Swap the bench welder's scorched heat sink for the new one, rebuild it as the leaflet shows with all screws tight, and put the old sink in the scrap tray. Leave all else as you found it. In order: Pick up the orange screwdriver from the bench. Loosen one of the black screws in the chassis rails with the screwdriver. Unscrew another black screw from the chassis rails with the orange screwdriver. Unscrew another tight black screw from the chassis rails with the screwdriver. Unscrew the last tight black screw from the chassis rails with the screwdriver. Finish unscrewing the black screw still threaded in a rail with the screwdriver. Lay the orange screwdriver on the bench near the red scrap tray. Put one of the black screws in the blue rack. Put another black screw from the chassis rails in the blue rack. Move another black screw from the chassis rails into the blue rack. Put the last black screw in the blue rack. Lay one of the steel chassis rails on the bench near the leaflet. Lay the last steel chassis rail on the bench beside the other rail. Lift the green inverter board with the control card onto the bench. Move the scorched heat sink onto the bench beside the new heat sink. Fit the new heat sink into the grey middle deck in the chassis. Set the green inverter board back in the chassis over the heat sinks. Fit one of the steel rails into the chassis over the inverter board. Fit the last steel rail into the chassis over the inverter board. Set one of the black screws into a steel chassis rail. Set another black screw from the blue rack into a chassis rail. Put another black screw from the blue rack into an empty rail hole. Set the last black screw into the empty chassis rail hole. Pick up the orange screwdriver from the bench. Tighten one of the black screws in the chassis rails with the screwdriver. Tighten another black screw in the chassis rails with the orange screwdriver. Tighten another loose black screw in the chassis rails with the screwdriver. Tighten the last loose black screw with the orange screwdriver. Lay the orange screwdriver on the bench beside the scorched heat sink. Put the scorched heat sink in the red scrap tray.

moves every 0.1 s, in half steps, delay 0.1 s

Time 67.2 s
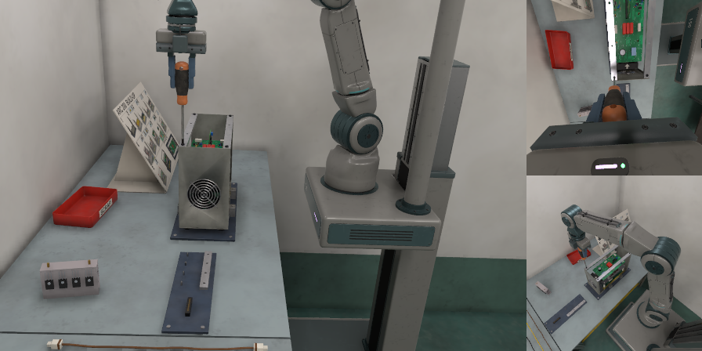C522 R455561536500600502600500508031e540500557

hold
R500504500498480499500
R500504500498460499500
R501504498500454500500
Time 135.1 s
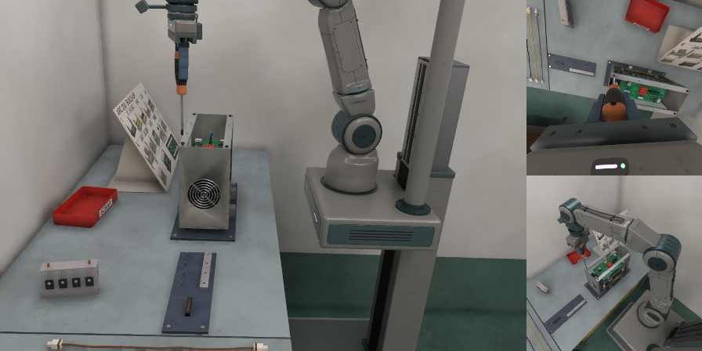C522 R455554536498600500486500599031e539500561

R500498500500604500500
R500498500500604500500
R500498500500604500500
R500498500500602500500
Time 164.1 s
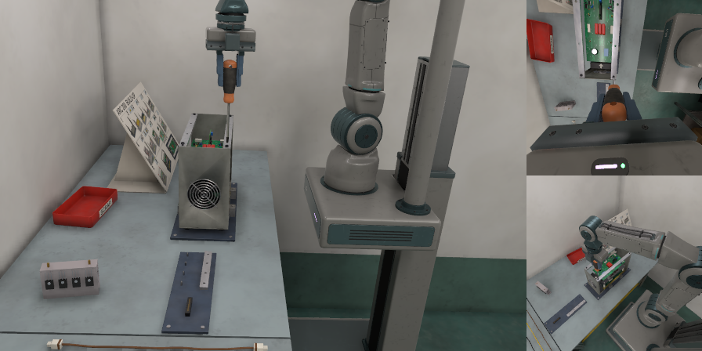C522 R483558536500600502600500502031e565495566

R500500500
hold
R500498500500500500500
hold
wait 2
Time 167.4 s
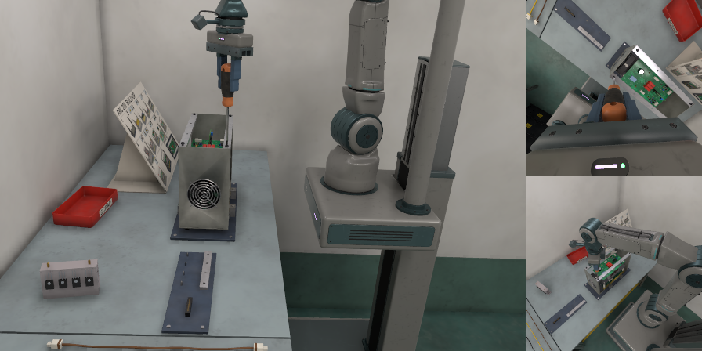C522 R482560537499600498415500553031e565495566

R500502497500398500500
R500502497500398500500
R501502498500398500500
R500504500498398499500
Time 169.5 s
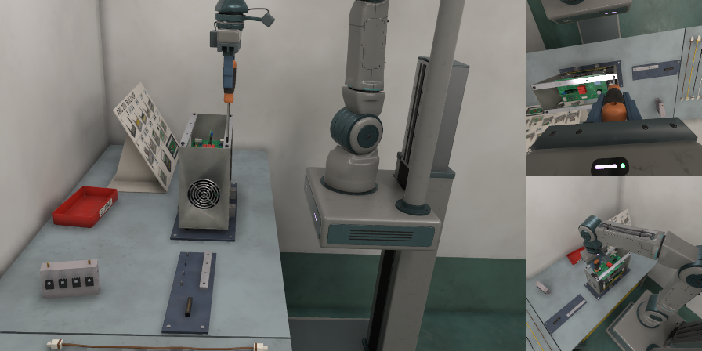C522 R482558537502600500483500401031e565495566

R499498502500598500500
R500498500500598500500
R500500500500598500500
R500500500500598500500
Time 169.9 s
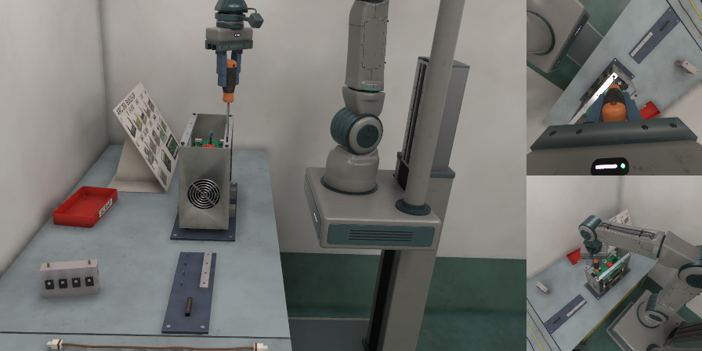C522 R482558537501600498421500439031e565495566

R500500500500598500500
R500500500500598500500
R500500503500598500500
R500500503500598500500
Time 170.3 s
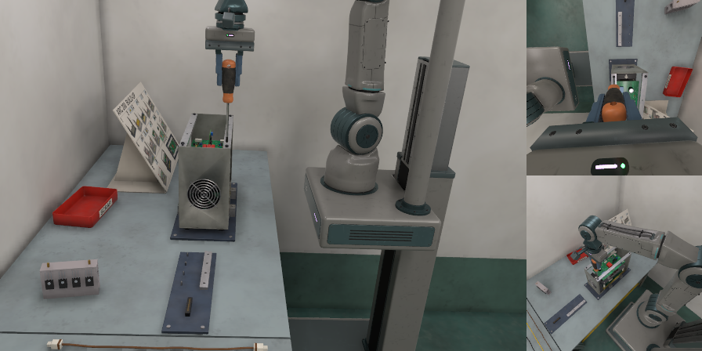C522 R482558537499600498401500517031e565495566

R499500502500598500500
R500498500500598500500
R502498501500598500500
R502498501498598499500
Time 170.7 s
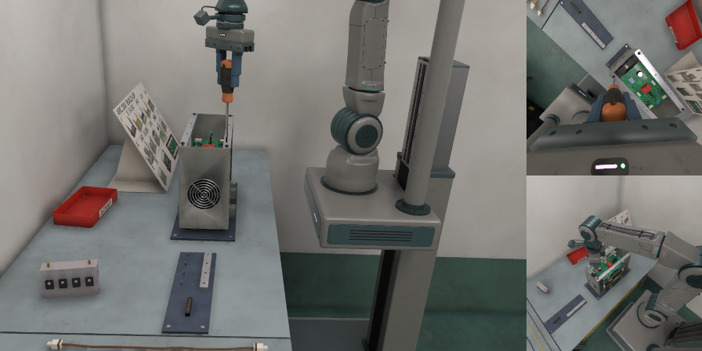C522 R482558537498600499432500573031e565495566

R502500501498598499500
R500500500500600500500
R502500501500600500500
R502500501500598500500
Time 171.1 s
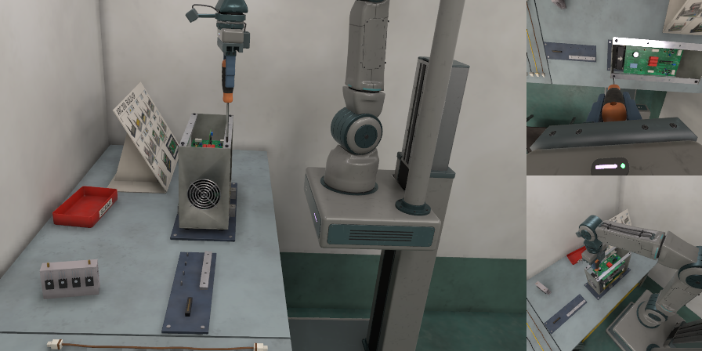C522 R483558537498600500500500600031e565495566

R500500500500598500500
R500500497500598500500
R501500498500598500500
R500500500500598500500
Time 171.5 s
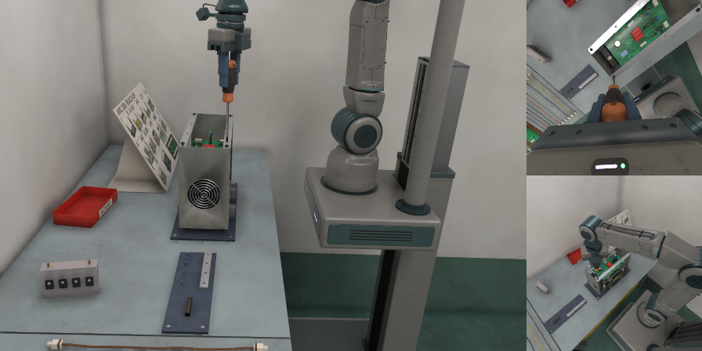C522 R483558536499600501567500574031e565495566

R500500500500598500500
R500500500500598500500
R500498500500592500500
R500498500500558500500
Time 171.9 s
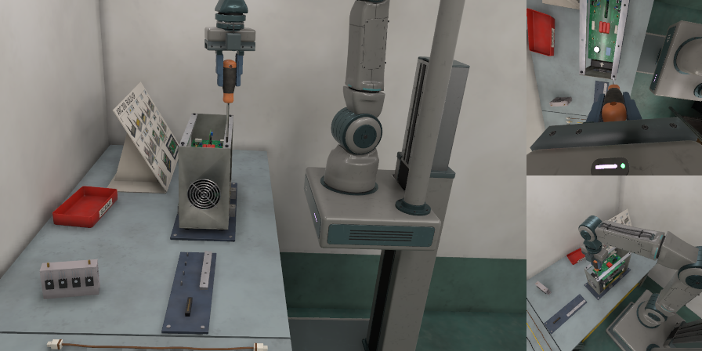C522 R482558536500600502600500510031e565495566

hold
hold
R500500500500500500500
hold
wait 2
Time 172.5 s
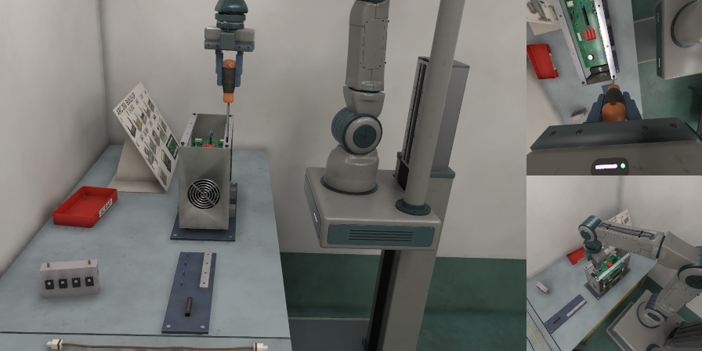C522 R482558536501600502600500493031e565495566

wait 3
R502504501
R502506501
R500508500
R499508502
R500508503
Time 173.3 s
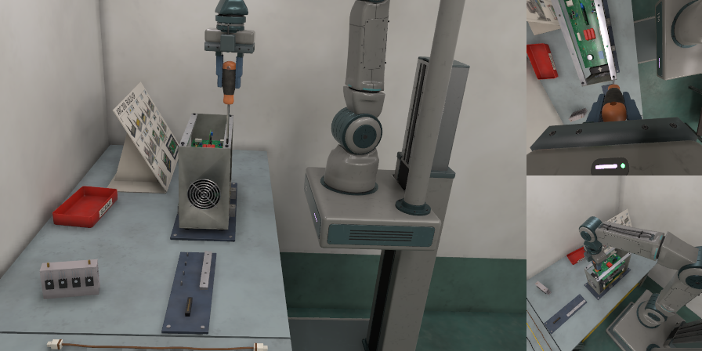C522 R482560536501600502600500493031e565495566

R502508501500498500500
R502506501500486500500
R500504500501472498500
R500504500501464498500
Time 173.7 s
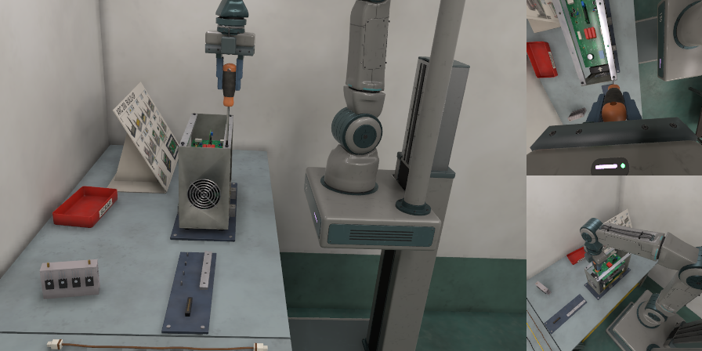C522 R482560536500600502600500503031e565495566

R499504502500458500500
R500504503500436500500
R502504501500412500500
R500504500503400500500
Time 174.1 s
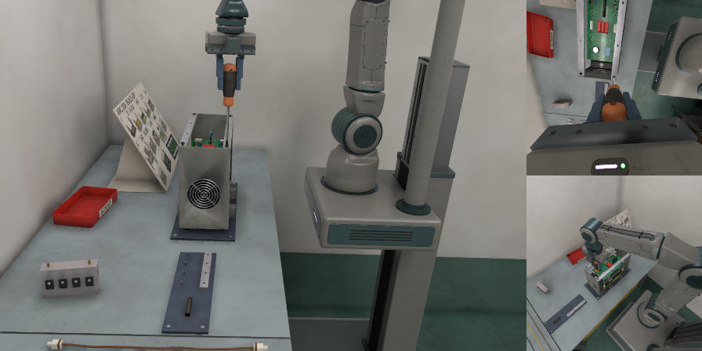C522 R483560537499600501592500540031e566495566

R500504500503398500500
R500504500501398498500
R500504500500398500500
R500502500500398500500
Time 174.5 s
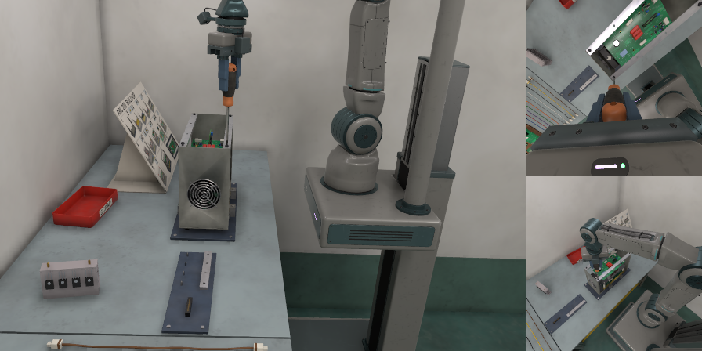C522 R483560537498600501539500592031e566495566

R498502499501398498500
R498502499501398498500
R500502500500398500500
R500502500500400500500
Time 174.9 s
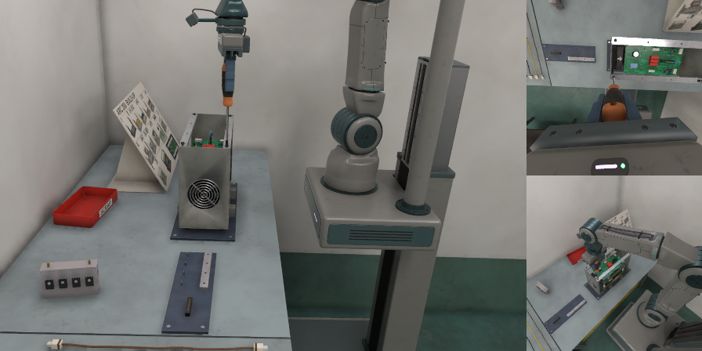C522 R483560537498600499465500594031e565495566

R498502499500400500500
R498502499500398500500
R498502499500398500500
R498502499500398500500
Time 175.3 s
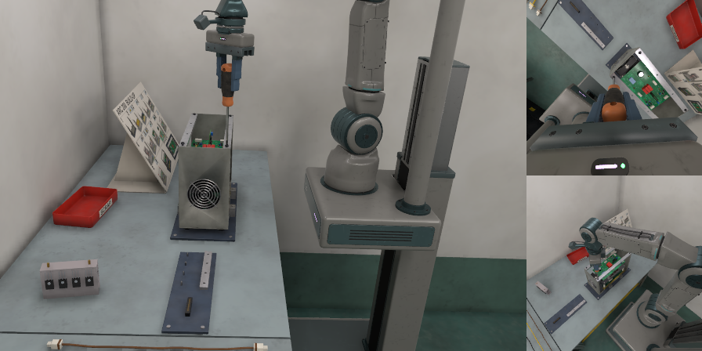C522 R482560537499600498410500544031e565495566

R498502499500398500500
R500502497500400500500
R500500497500400500500
R500500497500398500500
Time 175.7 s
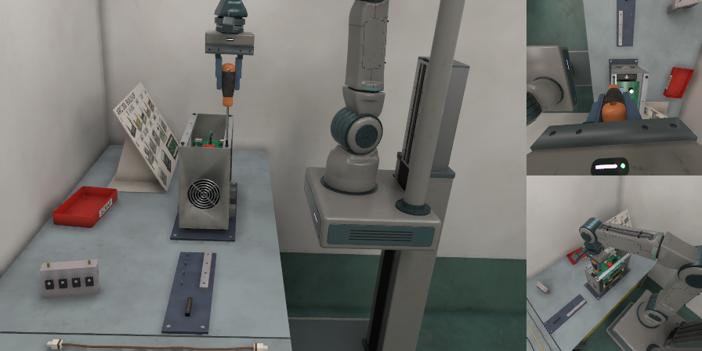C522 R482560537501600498405500470031e565495566

R501500498500398500500
R501502498500400500500
R501502498498400499500
R500502500498400499500
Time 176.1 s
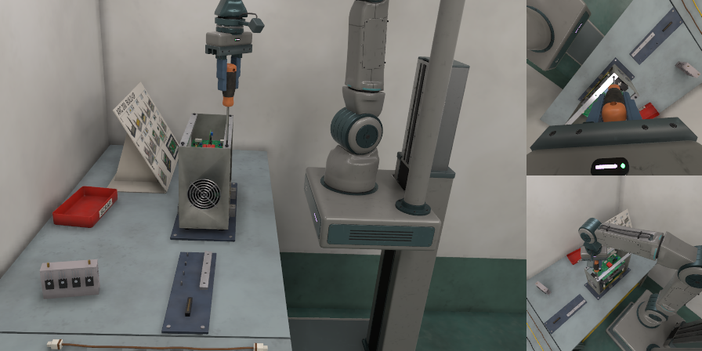C522 R482560537502600500460500408031e565495566

R502502501498406499500
R503502500500442500500
R501502498500480500500
hold
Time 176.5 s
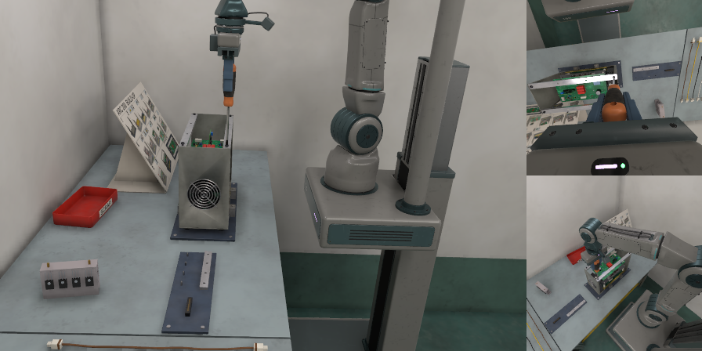C522 R482560537502600500504500400031e565495566

hold
R502496501
R502492501
R502488501
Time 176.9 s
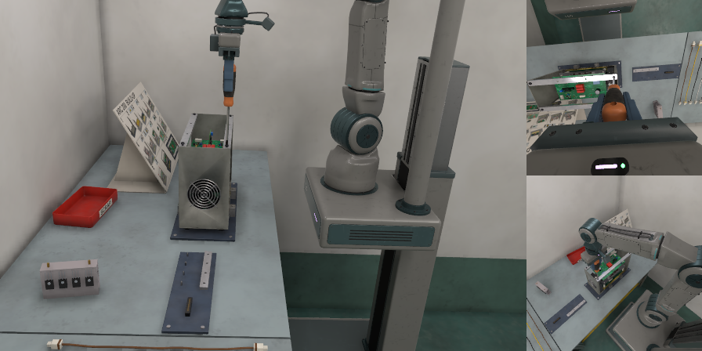C522 R482559537502600500504500400031e565495566

R499488502500506500500
R497492500500540500500
R497496500500578500500
R500498500500596500500
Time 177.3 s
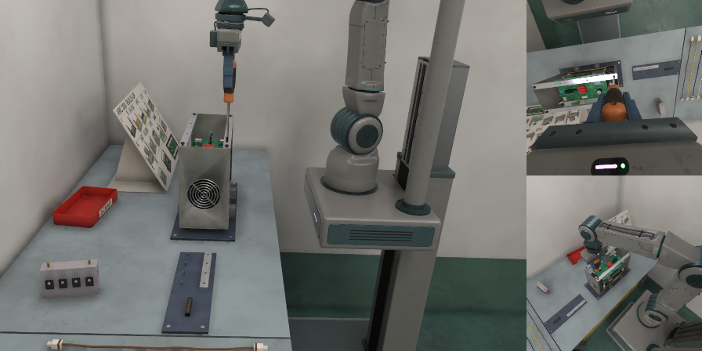C522 R482558537502600500483500401031e565495566

R500500500500598500500
R500500500500598500500
R499500502500598500500
R499500502500598500500
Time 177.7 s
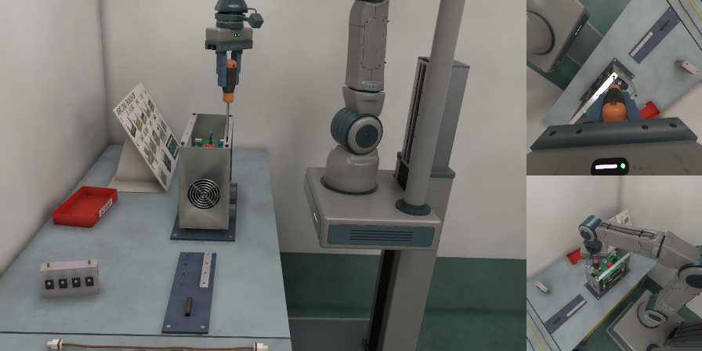C522 R482558537501600498416500446031e565495566

R499500502500598500500
R500500500500598500500
R502500501500598500500
R502498501500598500500
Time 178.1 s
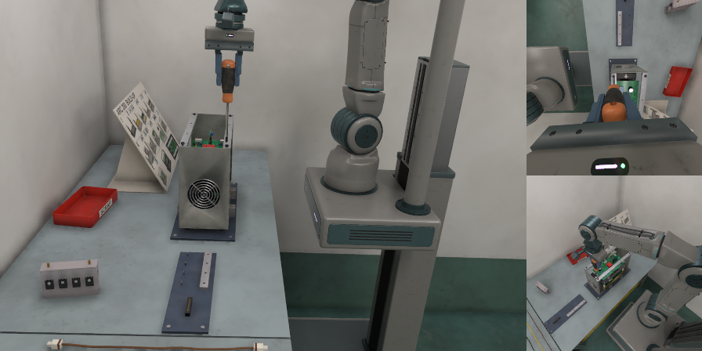C522 R482558537500600498400500508031e565495566

R500498503500598500500
R499498502500598500500
R500500500500600500500
R503500500500600500500
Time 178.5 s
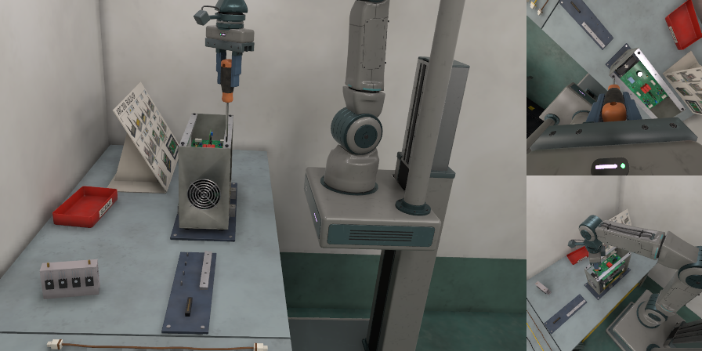C522 R482558537498600499432500573031e565495566

R503500500498598499500
R502498501498598499500
R499500502500598500500
R500500500500598500500
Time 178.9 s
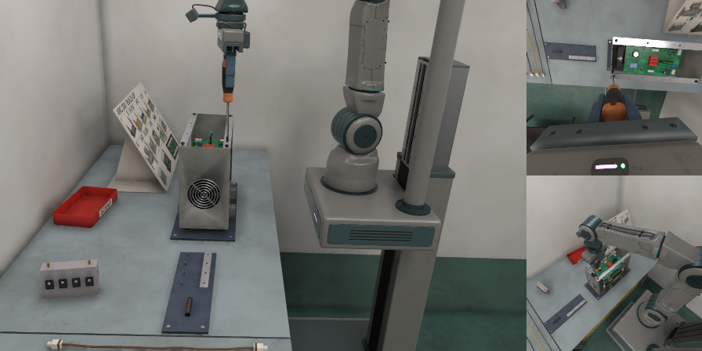C522 R483558537498600500500500600031e565495566

R501500498500598500500
R502498497500598500500
R503498500500598500500
R502500501500598500500
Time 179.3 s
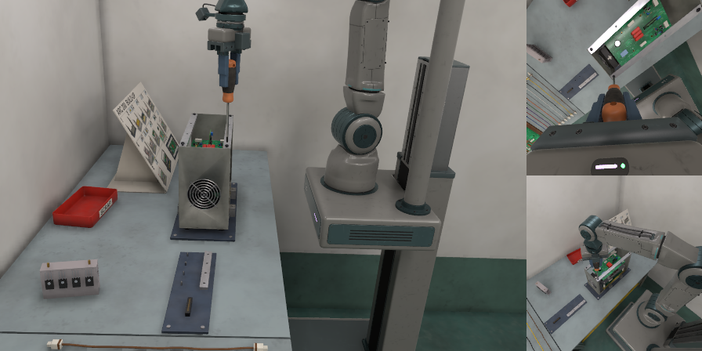C522 R483558536499600501567500574031e565495566

R500500500500600500500
R500500500500600500500
R501500498500592500500
R500500500500556500500
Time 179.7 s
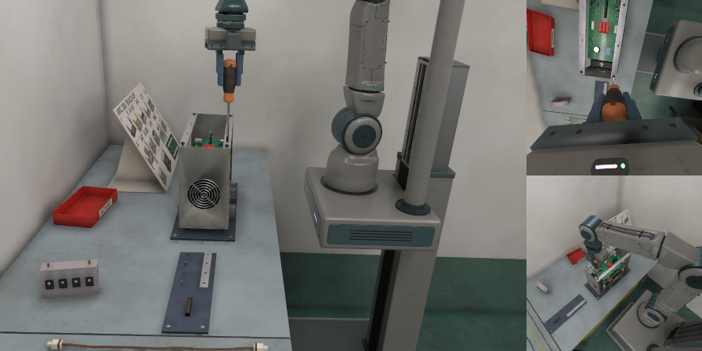C522 R483558536500600502600500509031e566495566

R500498500502520501500
hold
hold
hold
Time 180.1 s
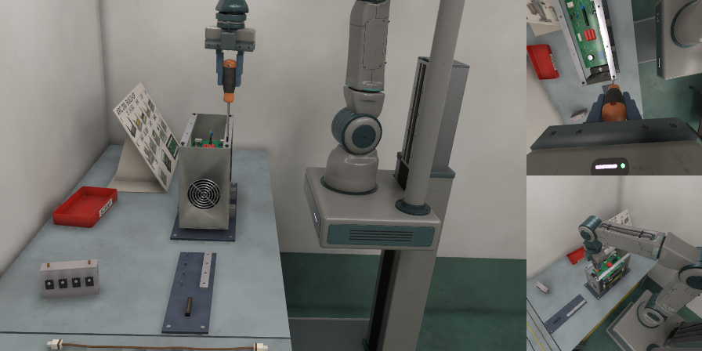C522 R483558536500600502600500492031e566495566

hold
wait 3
R500504500
R500508500
R500510500
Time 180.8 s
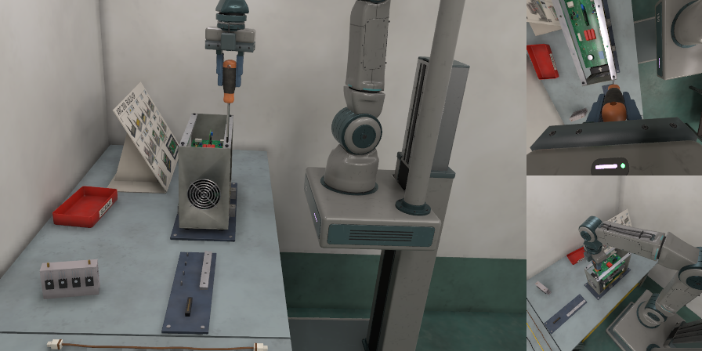C522 R483559536500600502600500492031e566495565

R500508500
R498506499
R498506499500498500500
R500504500498484499500
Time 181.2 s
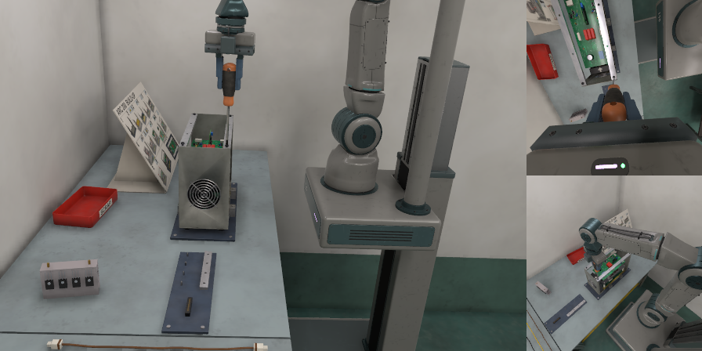C522 R482560536500600503600500494031e565495565

R500502500498470499500
R501502498500464500500
R500502500500458500500
R500502500498436499500
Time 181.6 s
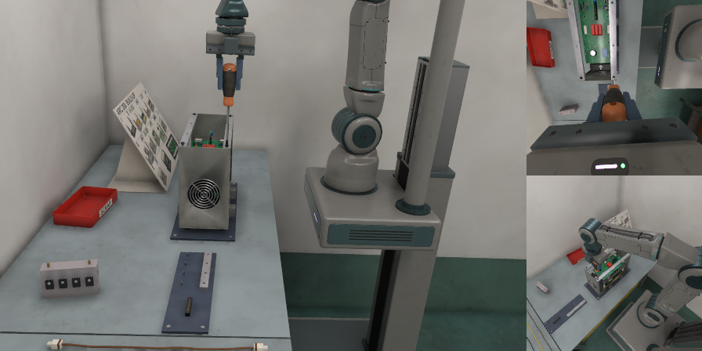C522 R483560536499600503598500519031e565495565

R499504502498414499500
R500504500500402500500
R500502500500398500500
R497502500500398500500
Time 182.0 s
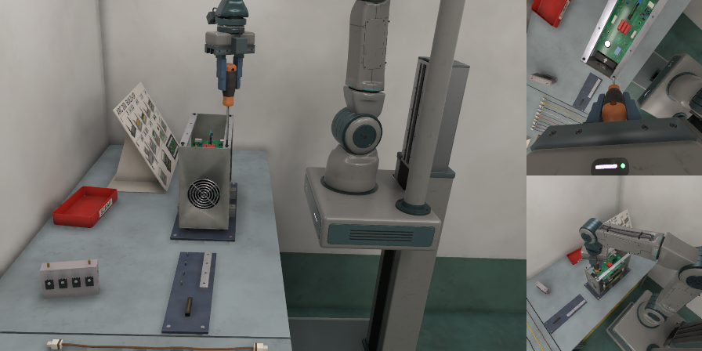C522 R483560536498600501556500583031e565495566

R497502500500398500500
R497502500500398500500
R497502500500398500500
R497502500500398500500
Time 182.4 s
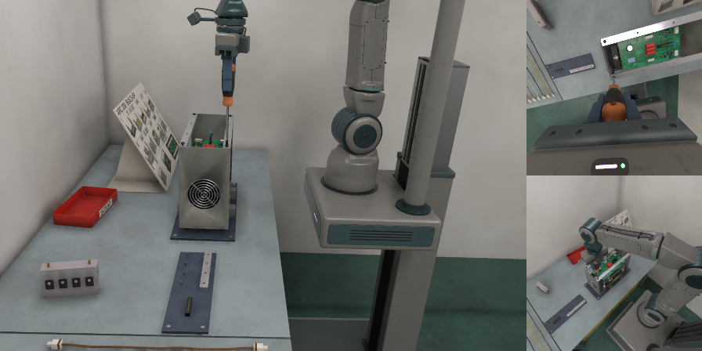C522 R483560537498600500483500599031e565495566

R497502500500398500500
R497502500500398500500
R497502500500400500500
R500502500499400502500
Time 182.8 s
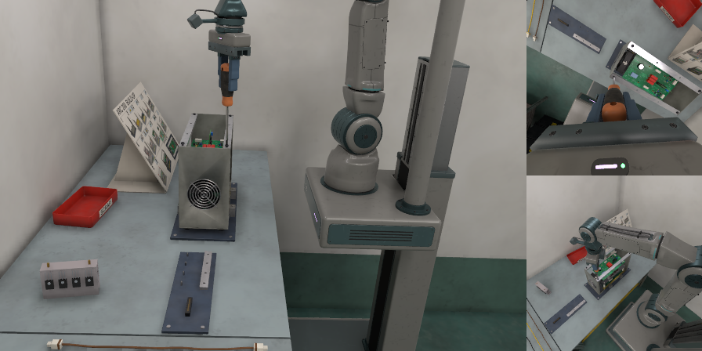C522 R482560537499600498420500560031e564495566

R500502500499398502500
R500502500500398500500
R498502499500400500500
R501502498500400500500
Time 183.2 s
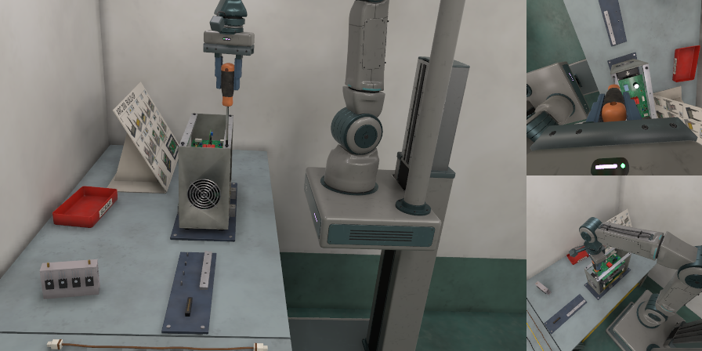C522 R482560537501600498401500488031e565495566

R501502498500400500500
R501502498500400500500
R501504498500400500500
R501502498500400500500
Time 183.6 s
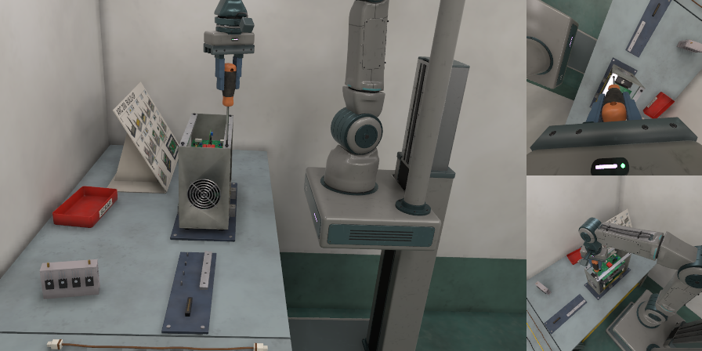C522 R482560537501600499436500423031e565495566

R501502498498398499500
R502502501498398499500
R503502500498406499500
R503502500500442500500
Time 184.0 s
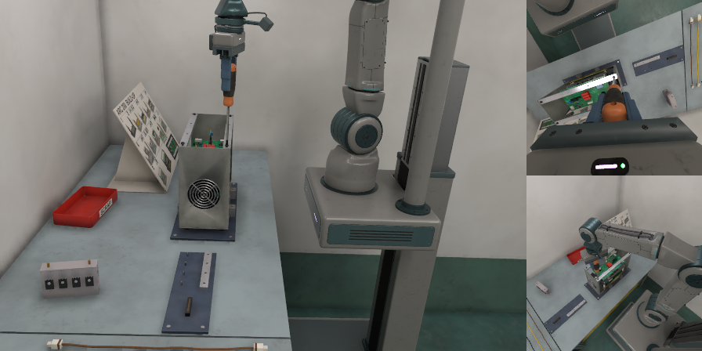C522 R482560537502600500501500400031e565495566

hold
R500502500
hold
hold
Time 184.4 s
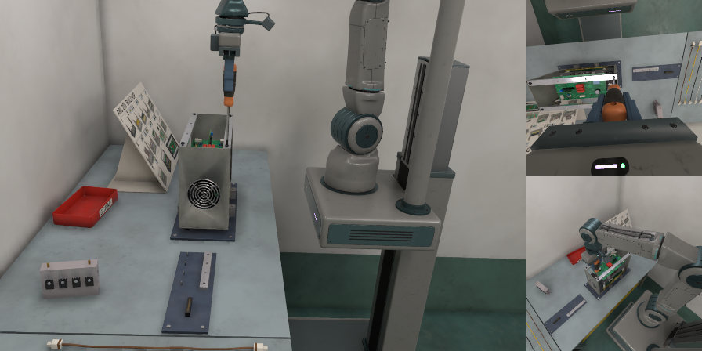C522 R482560537502600500505500400031e565495566

R500496500
R500492500
R500488500
R500490500500506500500
R500494500500540500500
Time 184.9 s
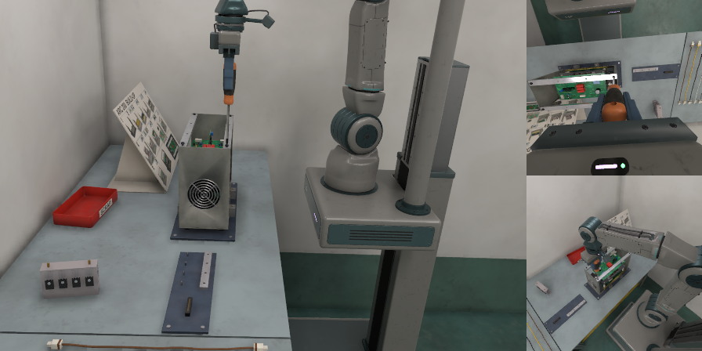C522 R482558537502600500502500400031e565495566

R500496500500578500500
R500498500500596500500
R500498500500598500500
R500498500500598500500
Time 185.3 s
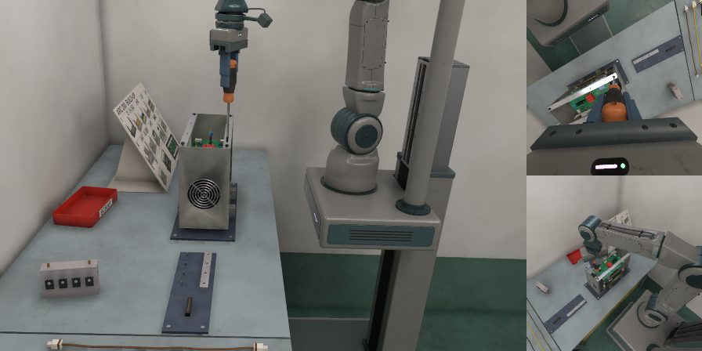C522 R482558537502600499449500414031e565495566

R500498500500598500500
R499500502500598500500
R499500502500598500500
R499500502500598500500
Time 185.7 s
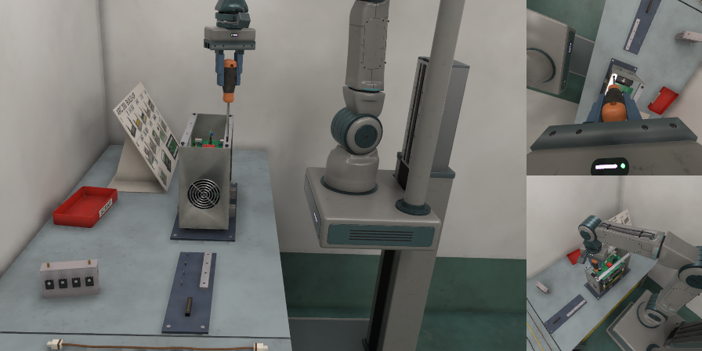C522 R482558537500600498404500471031e565495566

R499498502500598500500
R500498503500598500500
R502498501500598500500
R502498501500600500500
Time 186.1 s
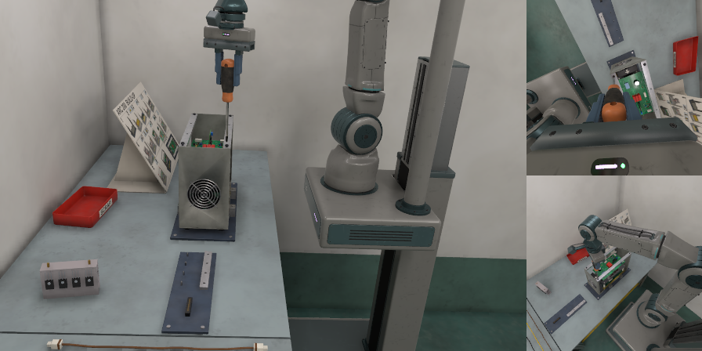C522 R482558537499600498410500543031e565495566

R502498501500600500500
R502500501500598500500
R500500500500598500500
R500498500500598500500
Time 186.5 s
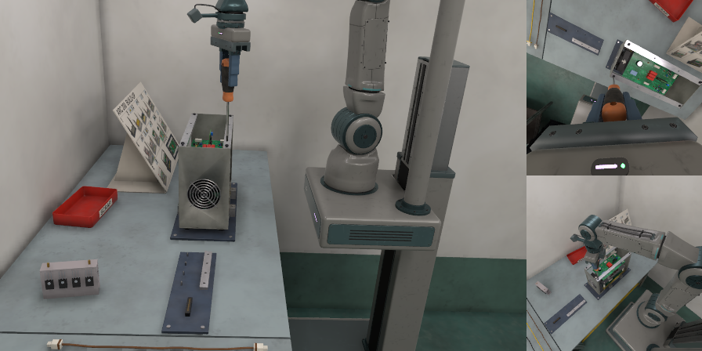C522 R483557537498600500463500593031e565495566

R500498500500598500500
R500500500499598502500
R499502502499598502500
R502500501500598500500
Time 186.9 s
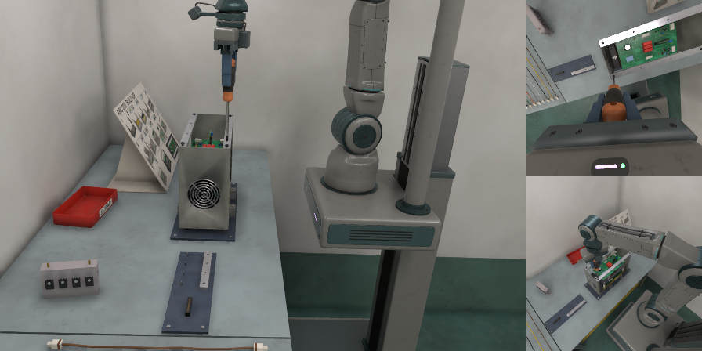C522 R483558537498600501544500590031e566495566

R503500500500598500500
R501500498500598500500
R500500500500600500500
R500500500500600500500
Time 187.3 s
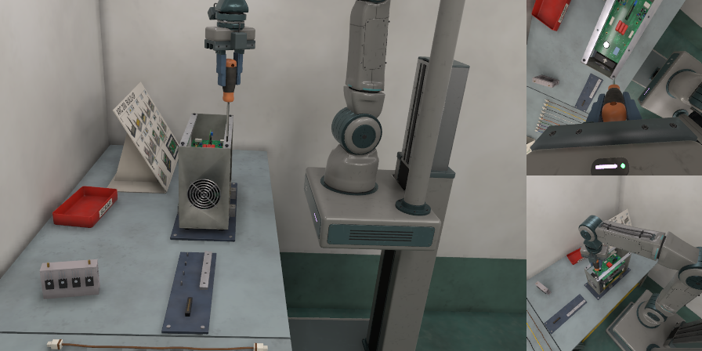C522 R483558536499600502590500545031e565495565

R501500498499592502500
R501498498499556502500
R502498501500520500500
hold
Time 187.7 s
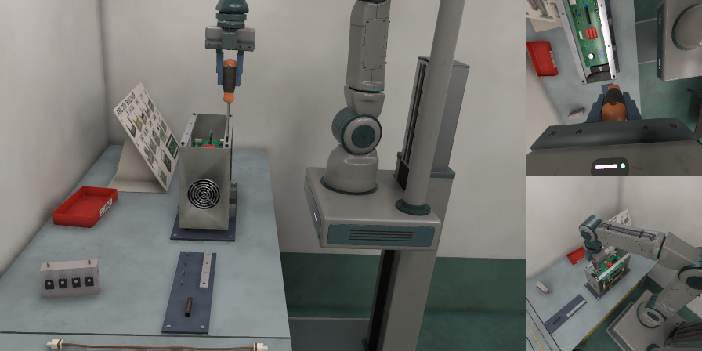C522 R483558536500600502600500493031e566495565

hold
R500500500
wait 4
R497504500
R497508500
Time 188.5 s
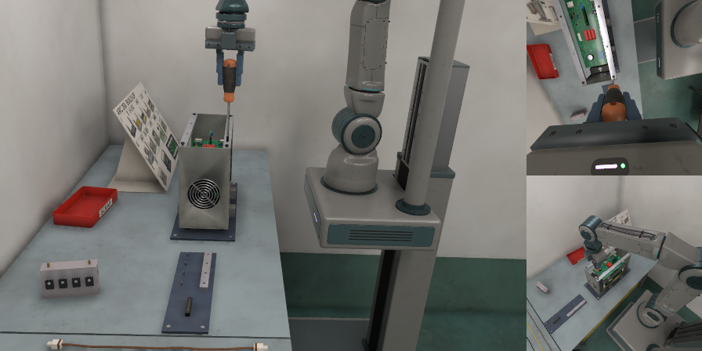C522 R482558536500600502600500492031e566495565

R500508500
R500508500
R500508500
R499508502500498500500
